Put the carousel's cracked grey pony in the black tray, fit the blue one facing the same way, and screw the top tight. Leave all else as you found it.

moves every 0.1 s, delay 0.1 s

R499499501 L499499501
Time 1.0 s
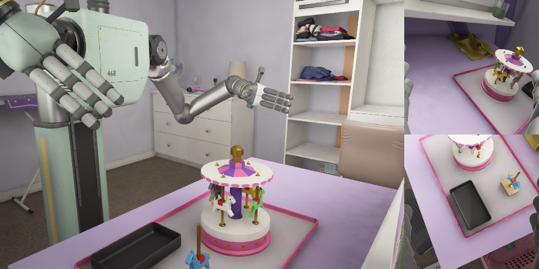C513 R459515359559573534548502412126t500425645i523574647m500574647r477574647e344467367 L552528477519507402404479480126t500576645i523426647m500426647r477426647e481555581

B500500495
B500500482
B500500466
B500500451
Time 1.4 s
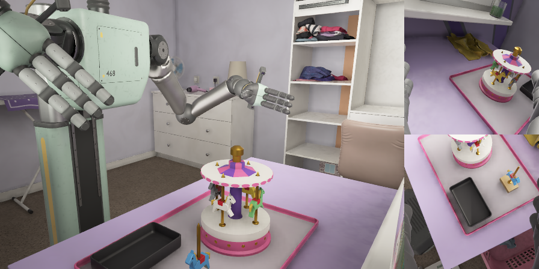C513 R454515358560573532545502411126t500425645i523574647m500574647r477574647e342467368 L551528472516507402404478483126t500576645i523426647m500426647r477426647e483555580

B500500440
B500500434
B500500434
B500500438
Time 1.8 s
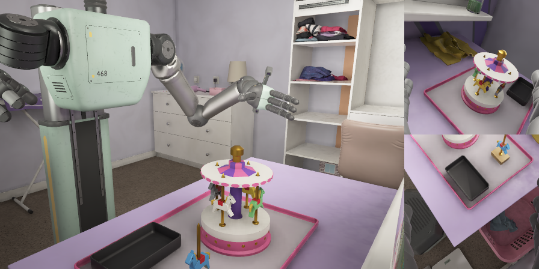C513 R429515352565573521528502404126t500425645i523574647m500574647r477574647e322467382 L545528446497507400402479501126t500576645i523426647m500426647r477426647e497555566

B500500448
B500500461
B500500478
hold
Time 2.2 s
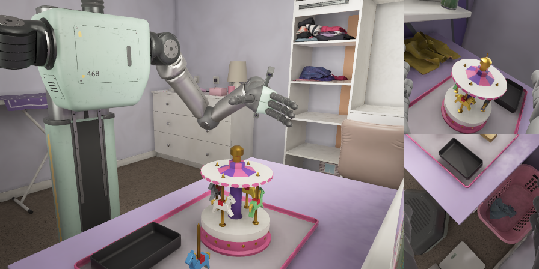C513 R410515351568573511514502401126t500425645i523574647m500574647r477574647e306467397 L538528428483507402403479515126t500576645i523426647m500426647r477426647e509555552

hold
hold
hold
hold
Li500499500r500499500
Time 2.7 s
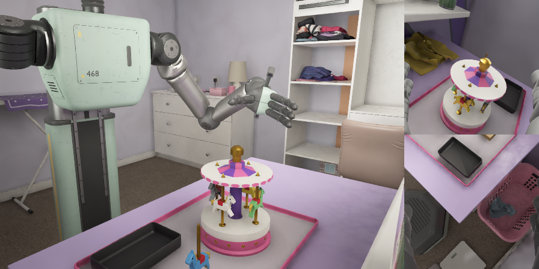C513 R409515351568573511514502401126t500425645i523574647m500574647r477574647e305467399 L538528427483507402403479515126t500576645i523426647m500426647r477426647e509555550

Li500492496r500492496
Li500483492r500483492
Li500481489r500481489
hold
Li500492494r500492494
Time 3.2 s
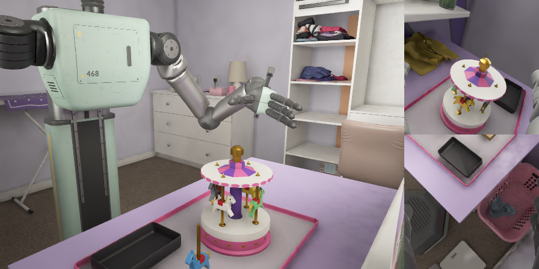C513 R409515351568573511514502401126t500425645i523574647m500574647r477574647e305467399 L538528427483507402403479515126t500576645i523410639m500426647r477410639e509555550

Li500493494r500493494
hold
hold
Ri500502499r500502499 Li500495496r500495496
Ri500509496r500509496
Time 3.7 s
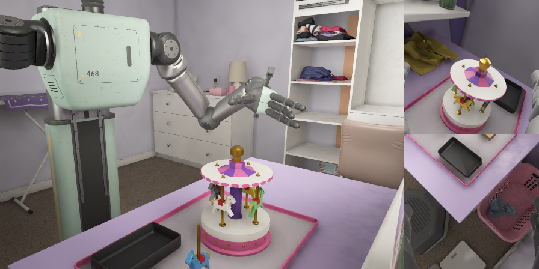C513 R409515351568573511514502401126t500425645i523574647m500574647r477574647e305467399 L538528427483507402403479515126t500576645i523405636m500426647r477405636e509555550

Ri500514493r500514493
Ri500522487r500522487 Li500496497r500496497
Li500496496r500496496
Ri500513491r500513491
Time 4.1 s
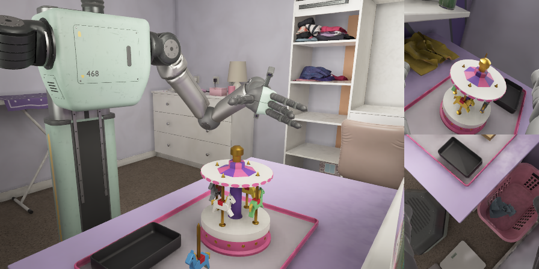C513 R409515351568573511514502401126t500425645i523587640m500574647r477587640e305467399 L538528427483507402403479515126t500576645i523401632m500426647r477401632e509555550

Ri500508494r500508494
Ri500506495r500506495
hold
R503500502493494499500t500503500m500497500 L498499498502501494500t500497500m500503500
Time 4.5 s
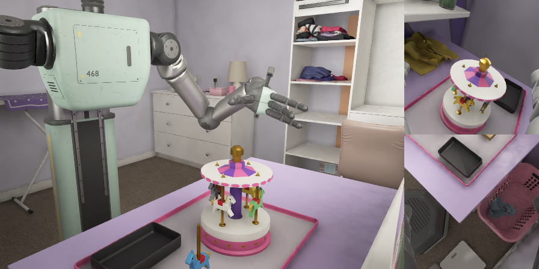C513 R409515351568573511514502401126t500424645i523601631m500574647r477601631e305467399 L538528427483507402403479515126t500576645i523398629m500426647r477398629e509555550

R510502502478480498500t500507500m500494500 L495498493507502481500t500494500m500507500
R516504503467470498500t500509500m500491500 L493496488512504472500t500491500m500510500
R519505503464467498500t500511500m500490500 L493496486513506469500t500489500m500510500
R519505503463466499500t500510500m500489500 L492496486513509468500t500490500m500510500
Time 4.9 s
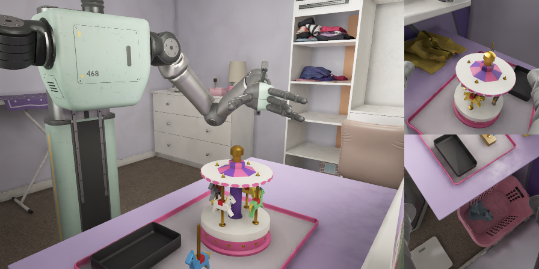C513 R413516351567574507538475411119t500430645i523603629m500567647r477603629e306467397 L536528424483521404402500517119t500570645i523398629m500433647r477398629e518549550

R518505503463466500500t500508500m500489500 L491496487513511469500t500492500m500511500
R517505504464466501500t500506499m500489499 L492496487513512471500t500494500m500511500
R517504504465466502500t500506499m500489499 L493496487513513472500t500494500m500511500
R516504503466466502500t500506500m500489500 L493496487513515473500t500494499m500511500e532460462
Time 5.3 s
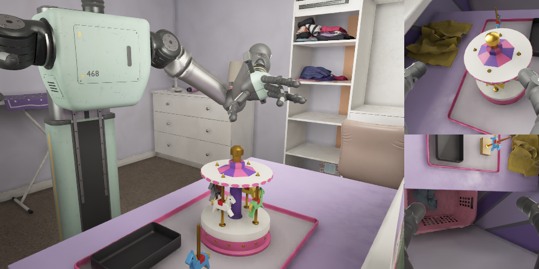C513 R421518352565576500571439465096t500440646i523603629m500554647r477603629e309466393 L532527418484546413415539536096t500560646i523398629m500446647r477398629e536534540

R517505502466466503500t500507500m500489500 L492495486513517474500t500493499m500511500e530452463
R517505503466466504500t500508500m500489500 L492495486514518475500t500492499m500511500e526447463
R517504503466466505500t500509500m500488500e514516477 L491495486514519476500t500491500m500512500e520446459
R517504503465465506500t500509500m500488500 L491495486514521477500t500491500m500512500e514446457
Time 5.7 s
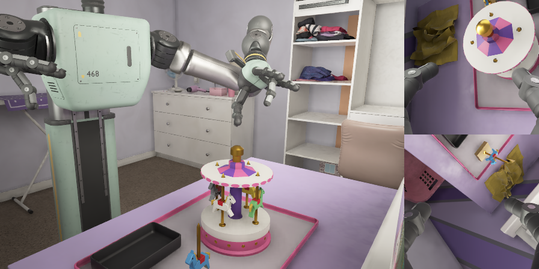C513 R429521353563577493574442535076t500447645i523603629m500541646r477603629e313469385 L530527412487567427447557563077t500553645i523398629m500458647r477398629e548515525

R517505503466465507500t500509500m500488500 L491496485514523479500t500491500m500505500e509440460
R517505504467465508500t500509500m500488500 L491496485515524481500t500491500m500505500e503436462
R517505504467465508500t500509500m500490500 L492496486515524482500t500491500m500503500e496437460
R517505503466465509500t500510500m500495500 L491496486515525483500t500490500e489440458
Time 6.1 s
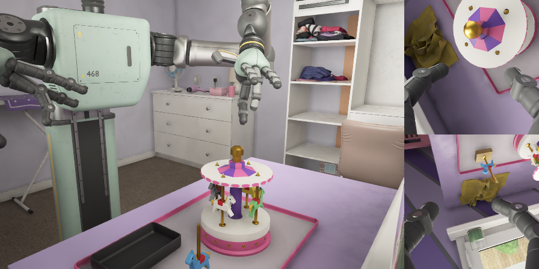C513 R437523353561578486544481588053t500457645i523603629m500528647r477603629e320479374 L526526406490584447491552585058t500543645i523398629m500468647r477398629e552490508

R517505503467465511500t500511500m500497500e536532472 L491497486516527485500t500493500e481442455
R518505504467464512500t500512500m500498500e534518476 L492497486516528487500t500492499i500502502m500514497r500502502e474446453
R519504504467464512500t500512499e530503481 L492496485516528489500t500499500i500499500m500501500r500499500e467450452
R518504504468464513500t500504499i500499501m500493499r500499501e527495484 L491497486516529490500t500497500e459455450
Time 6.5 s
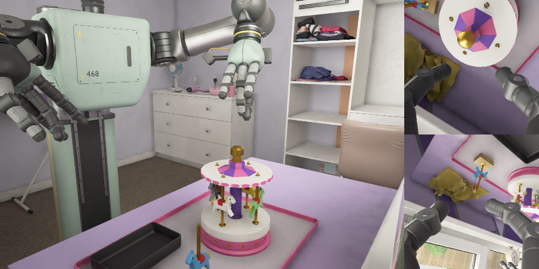C513 R444526354558579479492532594037t500468645i523603629m500522646r477603629e334491363 L522526399494596472536528589044t500534645i523398629m500472647r477398629e544465489

R517504504469465514500t500513496i500496504m500479492r500496504e526490486 L491498486517529492500t500498500m500494501e452462449
R518504504468464515500t500503500i500500501m500501500r500500501e526486487 L492498487515526495500t500497500e449469452
R519505504469464516500t500503500m500500499e526481488 L496498492509516497500e470485475
R519505505470465516500m500512504e526478490 Le488497489
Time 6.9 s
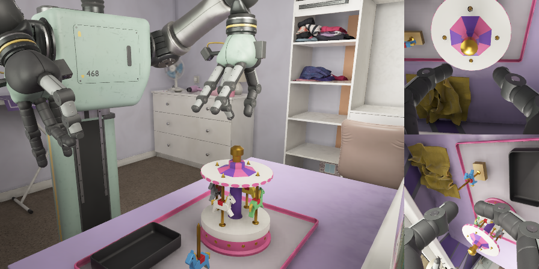C513 R452528355555578471439561551014t500478643i523601630m500509643r477601630e345487357 L519525393499600498573502569043t500532645i523398630m500472647r477398630e525447468

R520504506470465517500t500500501i500502498r500502498e526475492
R519505505470465518500e528469495
R518505504471464519500e529471496
R517505503471464520500e532475497 L498499501
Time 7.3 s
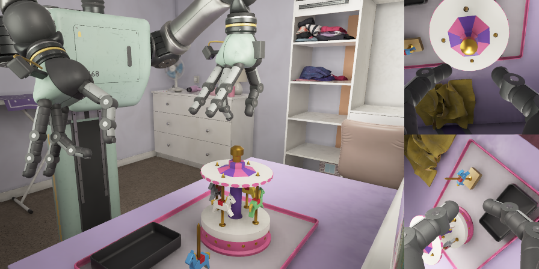C513 R461530356552578464415549484025t500477645i523601631m500520646r477601631e357475353 L519525393500600500576500565042t500531645i523399630m500471647r477399630e522446466

R517506504472465521500e535473499
R516505503475469520500e533478500
R510502503485481512500
hold
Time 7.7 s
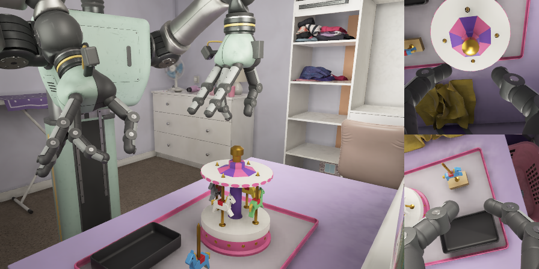C513 R468533356548577458429506430026t500477645i523601631m500521647r477601631e370464353 L519525392500600500576500565042t500531645i523399630m500471647r477399630e522446466

R499498502499499500500
hold
hold
hold
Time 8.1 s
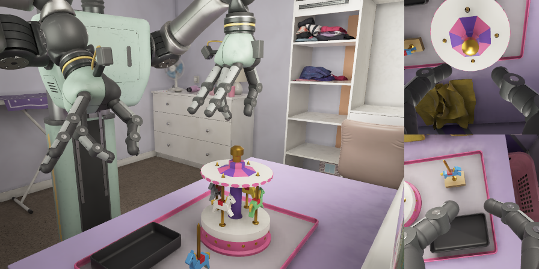C513 R469533356548577457433500426026t500477645i523601631m500521647r477601631e372464353 L519525392500600500576500565042t500531645i523399630m500471647r477399630e522446466

L501499503
R500499503
hold
hold
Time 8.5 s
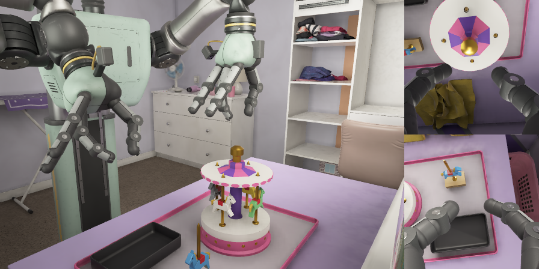C513 R469533356548577457433500426026t500477645i523601631m500521647r477601631e372464353 L519525393500600500576500565042t500531645i523399630m500471647r477399630e522446466

L500500502500503500500
L500505501500520500500e493489501
L499510501500538500500e491486501
L499511502500546500500e494492499
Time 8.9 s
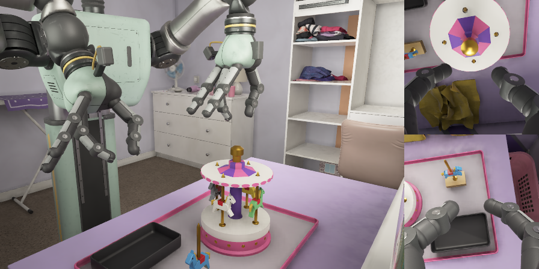C513 R469533357548577457433500426026t500477645i523601631m500521647r477601631e372463353 L519526393500600500583500555042t500531645i523399630m500471647r477399630e521444467

L500513501500548500500e496498498
L501513500500548500500e495498497
L500512501500548500500
L499511501500548500500
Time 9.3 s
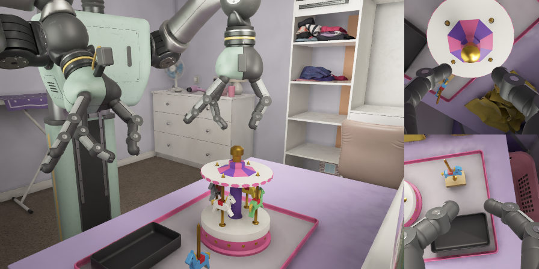C513 R469533357548577457433500426026t500477645i523601631m500521647r477601631e372463353 L519532392500600500599500488042t500531645i523399630m500471647r477399630e519441467

L499512501500548499500
L499512501500547499500
L500512501500547500500
L500512501501548500500e499504495
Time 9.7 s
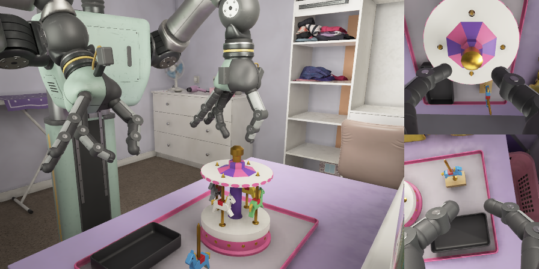C513 R469533357548577457433500426026t500477645i523601631m500521647r477601631e372463353 L518537392500600500567500426042t500531645i523399630m500471647r477399630e517440466

L500512502501548500500e503509495
L500513502500548500500e503509496
L501512502500549500500e504508497
L500506502500551499500e503506497
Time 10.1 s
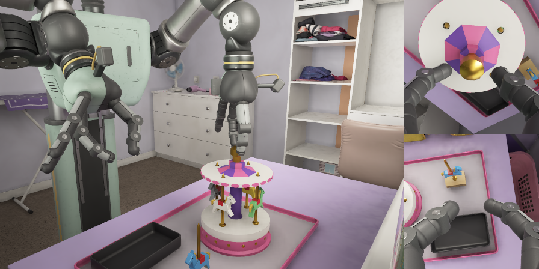C513 R469533357548577457433500426026t500477645i523601631m500521647r477601631e372464353 L518543392500600501501501400042t500531645i523399630m500471647r477399630e517442465

L500501501500553499500e501503498
L500499501500555500500e499502498
L500499501501555500500e499502498
L501499501501554499500e499501498
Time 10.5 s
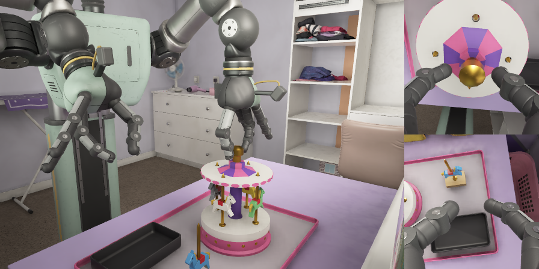C513 R469533357548577457433500426026t500477645i523601631m500521647r477601631e372463353 L519545392500600500430500429042t500531645i523399630m500471647r477399630e518443465

L500499501500551500500e500501499
L500499502500533500500
hold
hold
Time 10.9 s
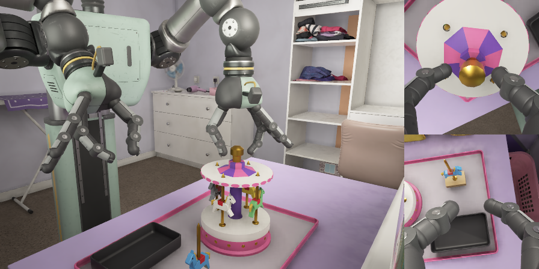C513 R469533357548577457433500426026t500477645i523601631m500521647r477601631e372463353 L519545392500600500401500489042t500531645i523399630m500471647r477399630e517442465

hold
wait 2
L499499501
hold
hold
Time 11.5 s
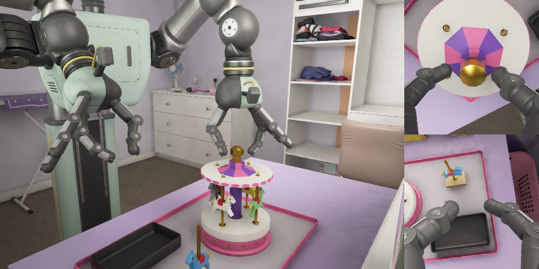C513 R469533357548577457433500426026t500477645i523601631m500521647r477601631e372463353 L519544392501600500400501490042t500531645i523399630m500471647r477399630e517442465

hold
L501500501500499500500t500496500m500504500
L501500501500497501500t500493500m500507500
Lt500490500m500505500
Lt500495500m500505500
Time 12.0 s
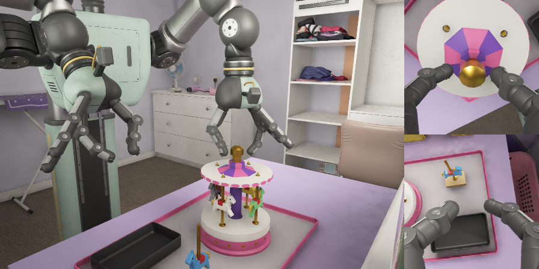C513 R469533357548577457433500426026t500477645i523601631m500521647r477601631e372463353 L519545392500600500401500488037t500528645i523399630m500474647r477399630e517443464

Lt500495500m500505500
Lt500497499i500499499m500506498r500499499
Lt500488496i500501501m500518493r500501501
Lt500480492i500505504m500528487r500505504
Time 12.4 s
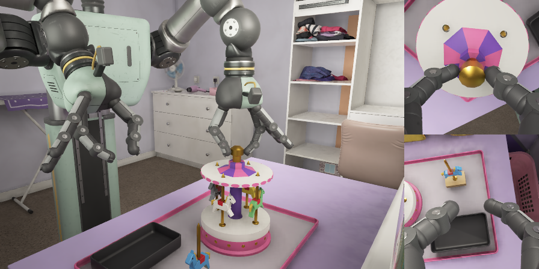C513 R469533357548577457433500426026t500477645i523601631m500521647r477601631e372463353 L519545392500600500401500488025t500523645i523399631m500480646r477399631e518443464

Lt500480491i500507506m500528486r500507506
Lt500480491i500507506m500528486r500507506
L501499501t500478491i500506505m500529486r500506505
L501500502499496500500i500506504r500506504
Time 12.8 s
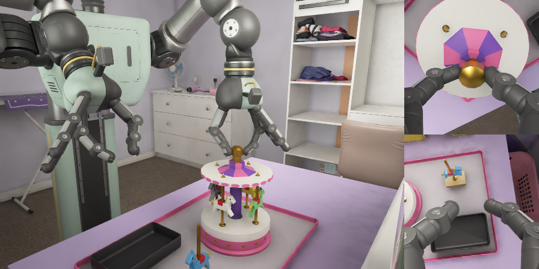C513 R469533357548577457433500426026t500477645i523601631m500521647r477601631e372463353 L519545392500600500401500488022t500521644i523406636m500482645r477406636e518443464

L500500502499477500500m500530486
L500500502500461500500
L500500502500470500500i500504502m500529486r500504502
L500500502500488500500t500479492i500505503r500505503
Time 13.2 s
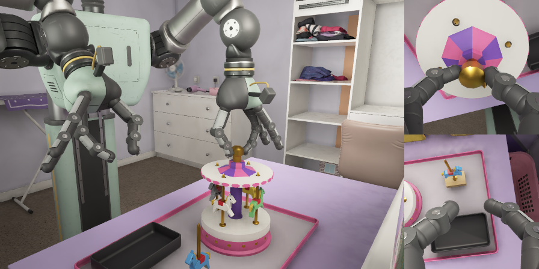C513 R469533357548577457433500426026t500477645i523601631m500521647r477601631e372463353 L519545392500600500412500453021t500521644i523411640m500482645r477411640e520445465

hold
Lt500480492i500505503m500528487r500505503
L500500502500497500500
L500500502499478500500
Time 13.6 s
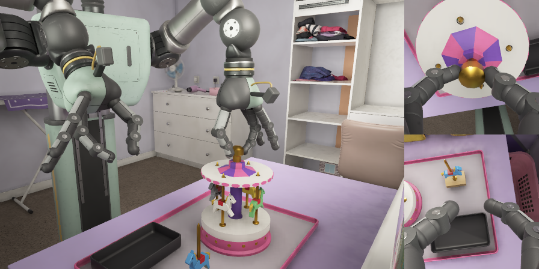C513 R469533357548577457433500426026t500477645i523601631m500521647r477601631e372463353 L519545392500600500414500448021t500521644i523416643m500482645r477416643e520446465

L500500503499457501500t500481492m500527488
L499500503499448501500
L499500502500446500500
L498500502500446500500e503509497
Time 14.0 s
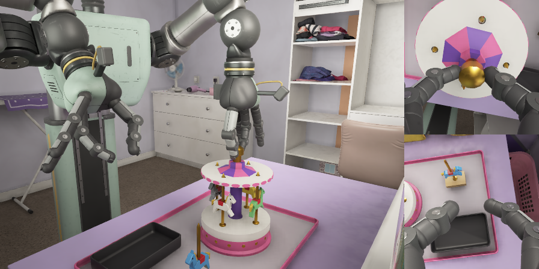C513 R469533357548577457433500426026t500477645i523601631m500521647r477601631e372463353 L519545392500600500460500408021t500521644i523418644m500482645r477418644e523449465

L498500502499446500500e501505498
L498500502499446501500e499501498
L498500501499446501500e499502498
L498500501499447500500e499502497
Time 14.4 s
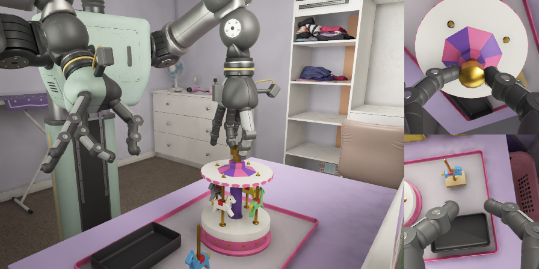C513 R469533357548577457433500426026t500477645i523601631m500521647r477601631e372463353 L519545392500600500539500408021t500521644i523418644m500482645r477418644e524451465

L498500501499447500500e498501497
L498500500499447500500e498502497
R500499501 L498500500499446500500e498501497
L498500500499446501500e499502497
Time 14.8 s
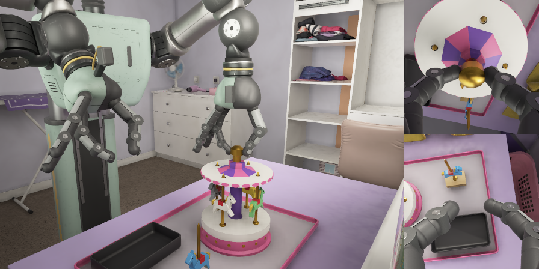C513 R469533357548577457433500426026t500477645i523601631m500521647r477601631e372464353 L519545393500600500593500465021t500521644i523418644m500482645r477418644e524452465

L499500499499446501500e498501497
L499500499499446500500e498501497
L499500499499446500500e499502497
L500500499499446500500e498501497
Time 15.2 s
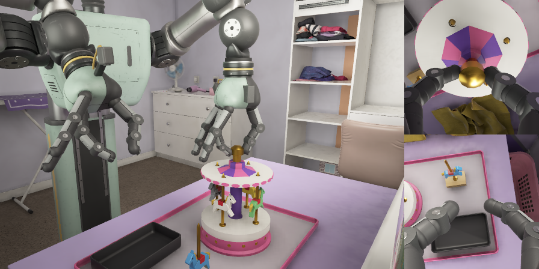C513 R469533357548577457433500426026t500477645i523601631m500521647r477601631e372463353 L518545392500600500590500543021t500521644i523418644m500482645r477418644e524451464

L500500499499446500500e498502497
L500500499499446500500e498502497
L501500499499446500500e500504498
L501500500499446500500e500503498
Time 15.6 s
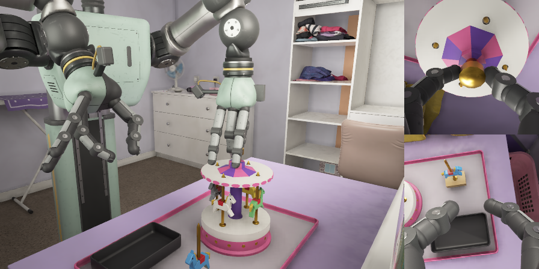C513 R469533357548577457433500426026t500477645i523601631m500521647r477601631e372464353 L518545392500600500531500595021t500521644i523418644m500482645r477418644e524452464

L501500500499446500500e499501498
L501500500499446500500e500502498
L502500501499449500500t500485494m500520492
L501500501499467500500t500495498m500507498
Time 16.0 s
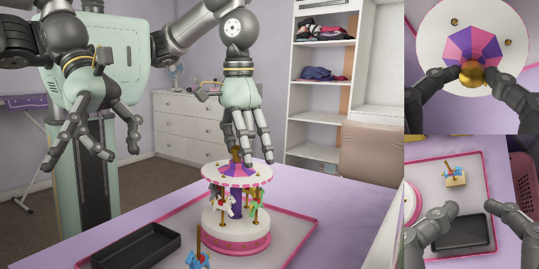C513 R469533357548577457433500426026t500477645i523601631m500521647r477601631e372463353 L518545392500600500454500589022t500521644i523418644m500482645r477418644e524452464

L501500501500486500500t500501500m500500501
L501500501500499500500m500499500
L501500501500508500500
L500500501500519500500t500501500m500499500
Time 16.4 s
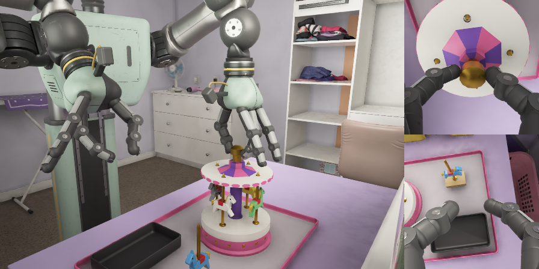C513 R469533357548577457433500426026t500477645i523601631m500521647r477601631e372463353 L519545392500600500438500578025t500523645i523418644m500481646r477418644e525454464

L500499501500530500500t500502500m500497500e494492499
L500499501500543500500t500505500i500493496m500493500r500493496
L499498501500551499500t500506500i500488493r500488493
L499498501500555499500t500504500i500488492r500488492e490487498
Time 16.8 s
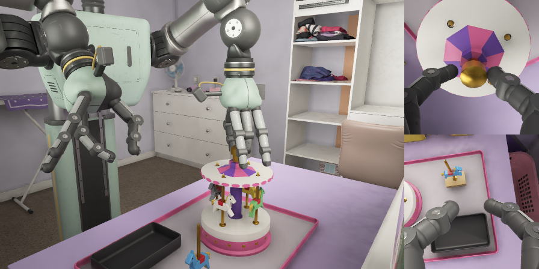C513 R469533357548577457433500426026t500477645i523601631m500521647r477601631e372463353 L519545392500600500485500599032t500526645i523415642m500476646r477415642e523451464

L499499501500555500500t500502500i500490493m500498501r500490493
L499499502500556500500i500492494r500492494e489487498
L500499502501556500500t500499500i500492493r500492493
L500499502501556500500e493494498
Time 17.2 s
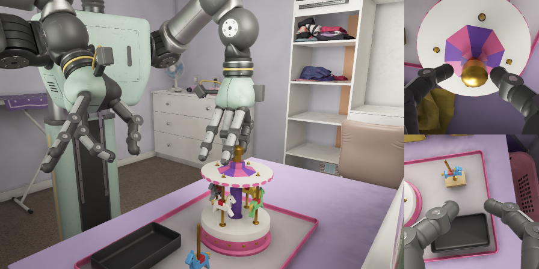C513 R469533357548577457433500426026t500477645i523601631m500521647r477601631e372463353 L518545392500600500563500578039t500529645i523402633m500473647r477402633e519445464

L499499502500556500500i500496496r500496496e500501499
L500499502500556500500e502503500
L500499502500556499500i500496496r500496496
L500499502500556499500e498500498
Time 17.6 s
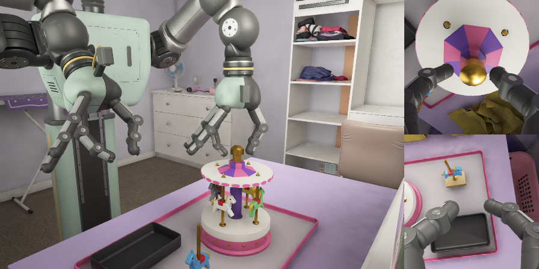C513 R469533357548577457433500426026t500477645i523601631m500521647r477601631e372463353 L518545392500600500600500506038t500529645i523402633m500473647r477401633e518443464

L500498502501555499500e501503498
L500500503501555500500e501503498
L500499502501556500500e499501499
L501499502500555500500i500496496r500496496e500502499
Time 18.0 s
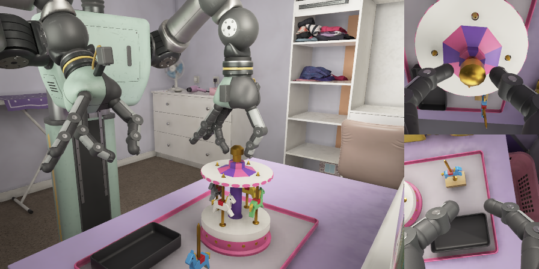C513 R469533357548577457433500426026t500477645i523601631m500521647r477601631e372463353 L518545392500600500571500430038t500529645i523402633m500473647r477402633e518443465

L501498501500556500500r500494494e501502499
L501499502500555499500e500502498
L500499502500556499500e499501498
L500499502501556500500i500496496r500496496e499501498
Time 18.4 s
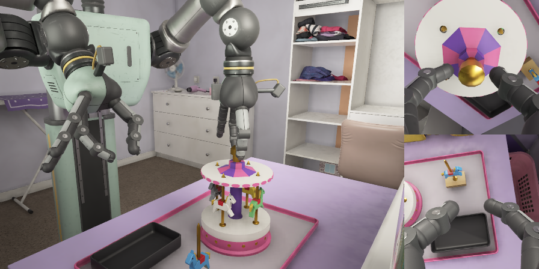C513 R469533357548577457433500426026t500477645i523601631m500521647r477601631e372463353 L519545392500600500497500400038t500529645i523402633m500473647r477401632e518443465

L501499501501556500500e498501497
L501500501500556500500e499501498
L501499501500556499500e500502498
L500499501500556499500e500502498
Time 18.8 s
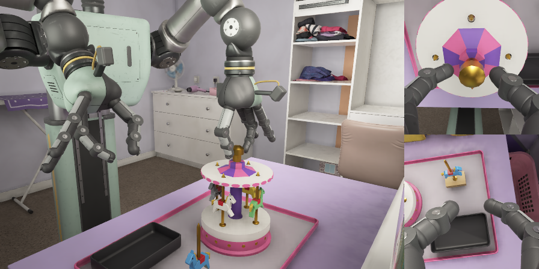C513 R469533357548577457433500426026t500477645i523601631m500521647r477601631e372463353 L519544392500600500423500436038t500529645i523403634m500473647r477401633e518442465

L500499501501552500500i500496496r500496496e498501497
L500499501501533500500
L500499501500512500500
hold
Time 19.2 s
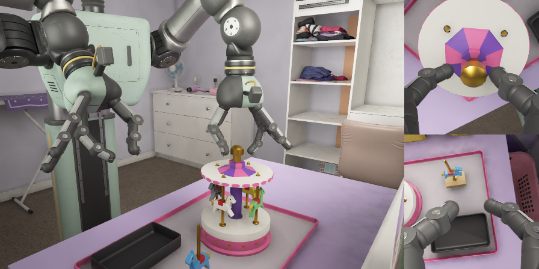C513 R469533357548577457433500426026t500477645i523601631m500521647r477601631e372463353 L519544392500600500400500490038t500528645i523403634m500473647r477402633e517442464

Li500496497r500496496
Lt500499500i500495495m500502500
L499499502499498500500t500499500
L499499502499497500500t500493499i500497497m500511497r500497497
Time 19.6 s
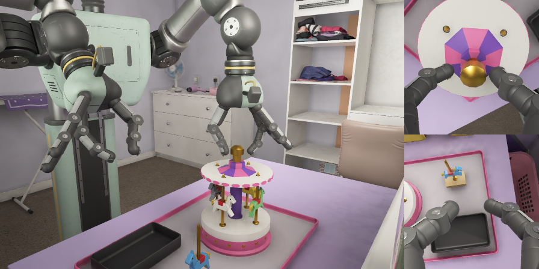C513 R469533357548577457433500426026t500477645i523601631m500521647r477601631e372463353 L519544392500600500400500490037t500528645i523401633m500474647r477402633e517442465

L500499502t500499500i500496496m500502500r500495496
Lt500497500m500503500
Lt500496500m500502501
hold
